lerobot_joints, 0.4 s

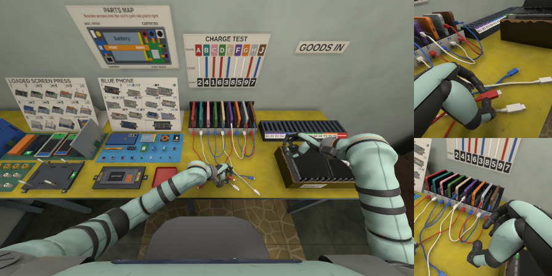R joints -1 39 17 129 93 -94 60, 378 -287 1016, 1 57 -82, 100 -3 0, 14, tips 14 21 91, 14 58 92, 5 37 62. L joints 22 13 -51 97 43 -57 57, 342 -107 834, -26 -51 -82, -89 45 0, 3, tips 15 -28 90, 16 -48 92, 6 -38 52. Torso joints 319. Base. Head 0 49. Camera 98 -2 1442, 62 0 -79, 0 -100 0
{"right_j1.pos": -1.3, "right_j2.pos": 38.6, "right_j3.pos": 17.1, "right_j4.pos": 129.0, "right_j5.pos": 93.1, "right_j6.pos": -94.0, "right_j7.pos": 60.4, "right_grip.pos": 17, "right_thumb_x.pos": 14.1, "right_thumb_y.pos": 20.9, "right_thumb_z.pos": 90.6, "right_index_x.pos": 14.1, "right_index_y.pos": 58.0, "right_index_z.pos": 91.8, "right_middle_x.pos": 5.1, "right_middle_y.pos": 36.5, "right_middle_z.pos": 62.0, "left_j1.pos": 21.7, "left_j2.pos": 12.8, "left_j3.pos": -51.1, "left_j4.pos": 97.4, "left_j5.pos": 43.2, "left_j6.pos": -56.9, "left_j7.pos": 56.9, "left_grip.pos": 3, "left_thumb_x.pos": 14.9, "left_thumb_y.pos": -28.0, "left_thumb_z.pos": 89.6, "left_index_x.pos": 16.2, "left_index_y.pos": -48.3, "left_index_z.pos": 92.5, "left_middle_x.pos": 5.5, "left_middle_y.pos": -38.0, "left_middle_z.pos": 52.3, "t1.pos": 318.7, "forward.pos": 0.0, "left.pos": 0.0, "turn_left.pos": 0.0, "pan.pos": -0.2, "tilt.pos": 48.7}

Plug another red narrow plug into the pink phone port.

{"right_j1.pos": -1.3, "right_j2.pos": 38.6, "right_j3.pos": 17.1, "right_j4.pos": 129.0, "right_j5.pos": 93.1, "right_j6.pos": -94.0, "right_j7.pos": 60.4, "right_grip.pos": 17, "right_thumb_x.pos": 14.2, "right_thumb_y.pos": 21.1, "right_thumb_z.pos": 90.6, "right_index_x.pos": 14.1, "right_index_y.pos": 58.0, "right_index_z.pos": 91.8, "right_middle_x.pos": 5.6, "right_middle_y.pos": 37.2, "right_middle_z.pos": 61.6, "left_j1.pos": 18.7, "left_j2.pos": 13.8, "left_j3.pos": -47.8, "left_j4.pos": 102.7, "left_j5.pos": 43.1, "left_j6.pos": -65.5, "left_j7.pos": 65.4, "left_grip.pos": 0, "left_thumb_x.pos": 15.8, "left_thumb_y.pos": -35.2, "left_thumb_z.pos": 86.5, "left_index_x.pos": 17.2, "left_index_y.pos": -39.4, "left_index_z.pos": 87.3, "left_middle_x.pos": 5.6, "left_middle_y.pos": -38.0, "left_middle_z.pos": 52.2, "t1.pos": 318.7, "forward.pos": -0.1, "left.pos": -0.2, "turn_left.pos": 0.0, "pan.pos": -0.1, "tilt.pos": 48.7}
